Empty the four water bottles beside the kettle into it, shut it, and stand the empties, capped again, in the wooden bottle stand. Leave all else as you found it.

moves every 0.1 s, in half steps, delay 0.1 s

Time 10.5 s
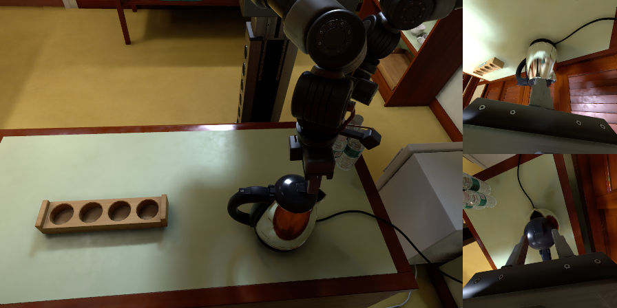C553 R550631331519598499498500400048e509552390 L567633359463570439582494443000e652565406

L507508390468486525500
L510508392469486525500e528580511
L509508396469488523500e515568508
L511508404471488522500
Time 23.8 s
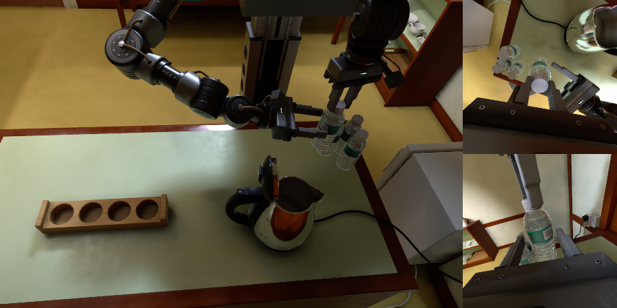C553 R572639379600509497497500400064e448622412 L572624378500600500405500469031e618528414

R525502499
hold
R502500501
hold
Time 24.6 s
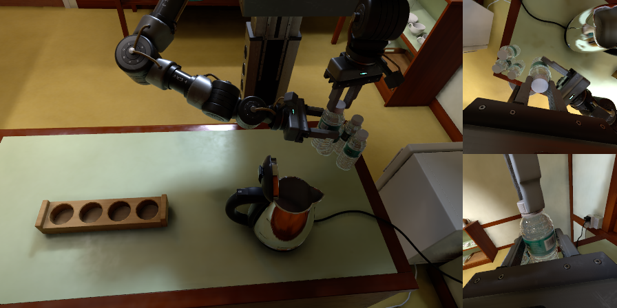C553 R576640378600509497497500400060e451622410 L572624378500600500405500469031e618528414

hold
R501500502500500500496
hold
R501500502500500500496
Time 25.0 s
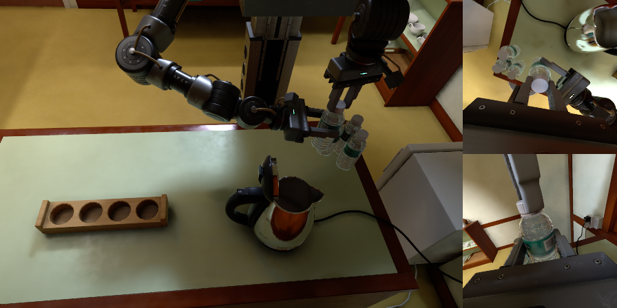C553 R576640378600509497497500400052e451623410 L572624378500600500405500469031e618528414

hold
R501500502500500500496
hold
R501498502500500500496
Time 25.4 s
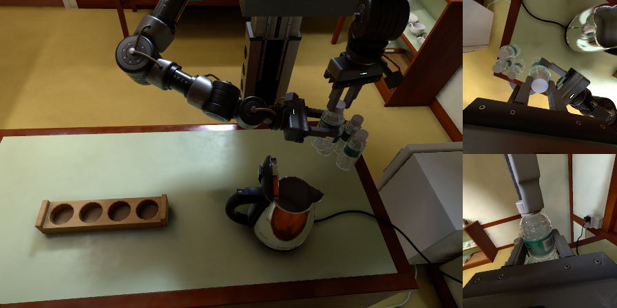C553 R576640378600509497496500400048e451623410 L572624378500600500405500469031e618528414

hold
R500498500498500501496
hold
R501500502500500500506
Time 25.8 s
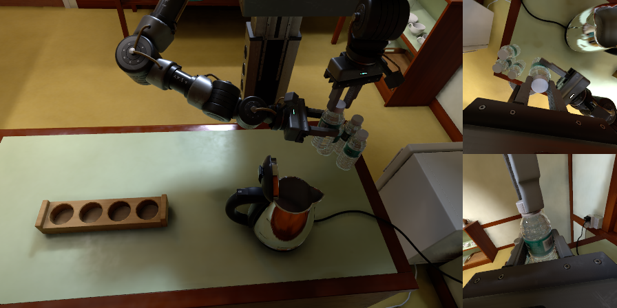C553 R576640378599509497497500400046e451622410 L572624378500600500405500469031e618528414

hold
R501500502500500500506
hold
hold
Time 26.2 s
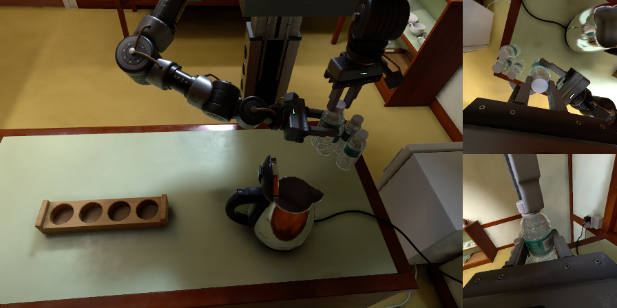C553 R576640378600509497497500400046e451623410 L572624378500600500405500469031e618528414

L500498500498486501500
L500498500498472501500
L500498500500456500500
L500498500500450500500
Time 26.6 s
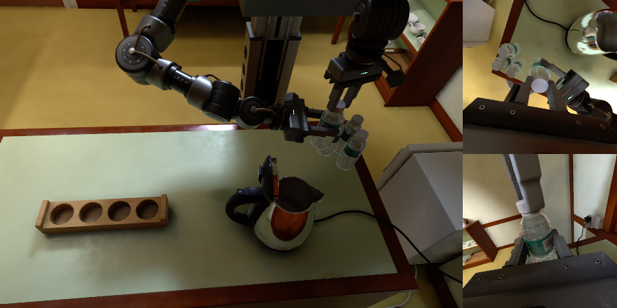C553 R576640379600509497497500400046e451622410 L572624378500600500409500457031e619529413

L499498498498466501500
L500498500498486501500
L500498500
hold
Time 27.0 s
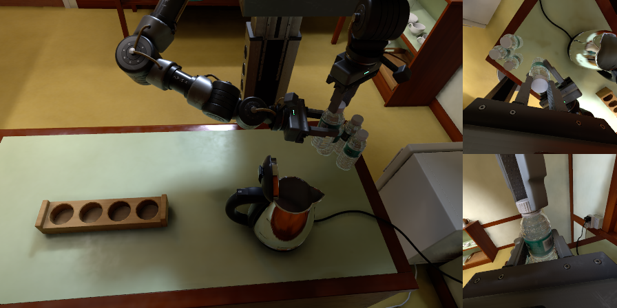C553 R576640378600509497497500400046e451622410 L572624378500600500420500440031e620530413

L500498500500496500500
R500500500500504500500 L500498500500472500500
R500500500500508500500 L500498500498444501500
R500500500498512501500 L498498501498418501500
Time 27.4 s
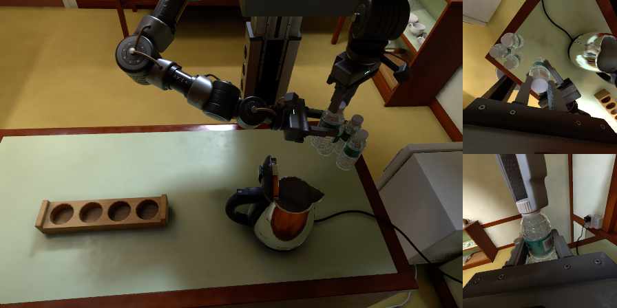C553 R576640378599509494494500400046e451623411 L572624378500600500433500425031e620531412

R500500500500514500500 L498498501498400501500
R500500500500514500506 L499498498498392501500
R500500500498514501500 L499498498499390502500
R502500499500514500500 L499498498499390502500
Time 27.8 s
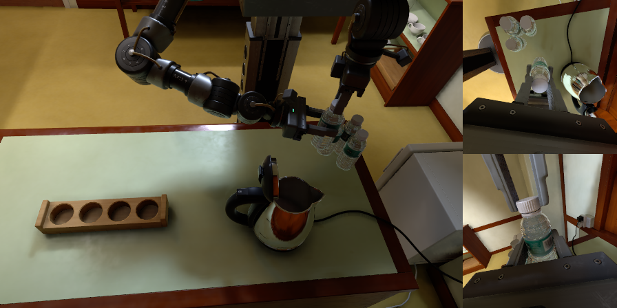C553 R576640378598509485485500401046e449626413 L572624378500600500493500400031e623536409

R502500499500514500500 L499498498498390501500e505508496
R501500502498514499500 L500498500498390501500e500500500
R499498502498514499500 L498498501498390501500e501496502
R501498502500514500500 L499498498498390501500e502500499
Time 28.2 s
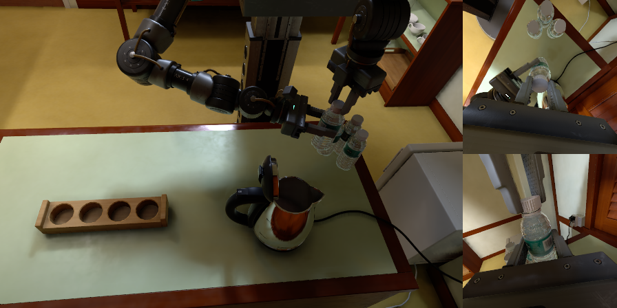C553 R576640377596510473473500404045e449629416 L572624378500600500574500433031e623537409

R500498500500514500500 L499498498498390501500e500498500
R501500502498514499500 L499500498498392501500e502500499
R501500502498514499500 L501498498498388501500e501496502
R501498502499514498500 L499498498498390501500e502498501
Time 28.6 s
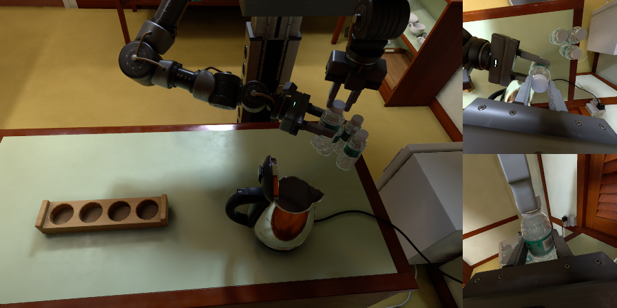C553 R576640377593510464464500407045e450632418 L572624378500600501600500498031e623537409

R499498502498514501500 L499498498498392499500e502500501
R499498502498514501500 L501498498498392499500e502502499
R501500502499512498500 L501498498498390501500e502496501
R500500500498512499500 L501498498498390499500e500498500
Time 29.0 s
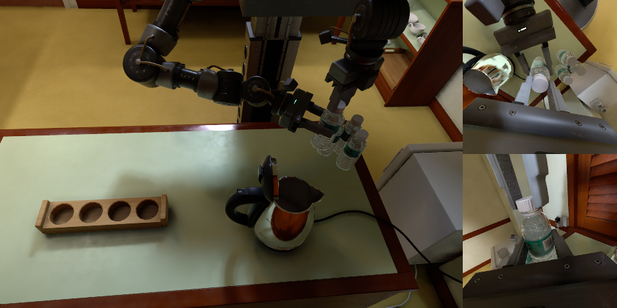C553 R576640377589510455455500411045e452636421 L572624378500600501571500570031e623538409

R498500501498514501500 L501498498498390499500e500498500
R496500501500516500500 L501498498498390501500e502500499
R499500502500516500500 L502498499498390501500e501496502
R500500500499514498500 L502498499498390499500e499496502
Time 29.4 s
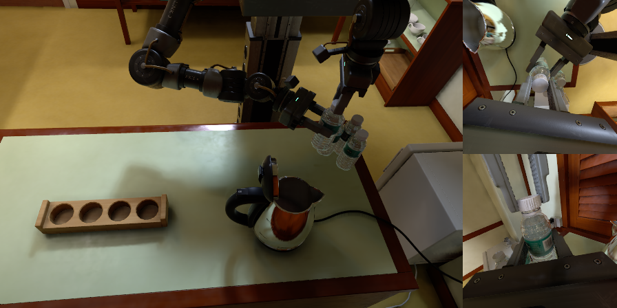C553 R575640376583510446446500416045e455640424 L572624378499600501498499600031e623538409

R498500501499514498506 L502498499498390499500e498498501
R498500501500514500500 L501498498500388500500e500500500
R498500501500514500500 L502498499500388500500e502502499
R498498501500514500500 L502498499498390499500e500500500
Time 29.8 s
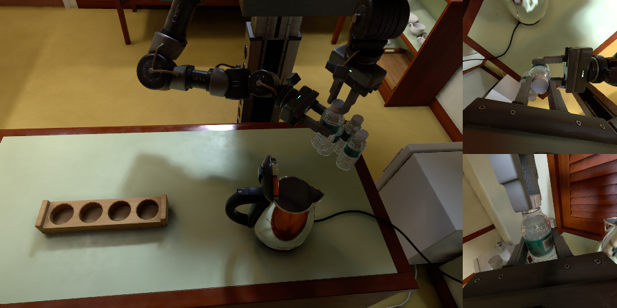C553 R575640376578510438437500422045e458646427 L572624378499600501427499568031e623538409

R498500501500514500500 L502498499498398499500
R498504501500510500500 L502498499498434501500e503506497
R500508500 L500500500
L500500500500496500500
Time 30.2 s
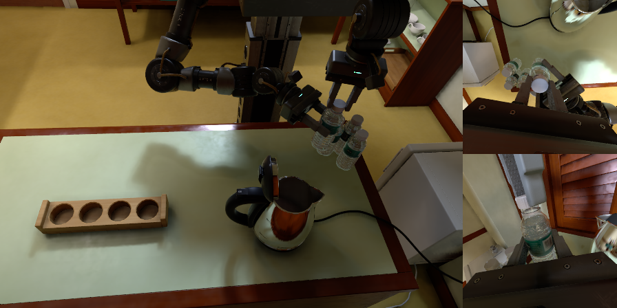C553 R575641376572510431431500427045e462650431 L572624378500600499401500515031e624539408

hold
hold
hold
R501498502498500501506
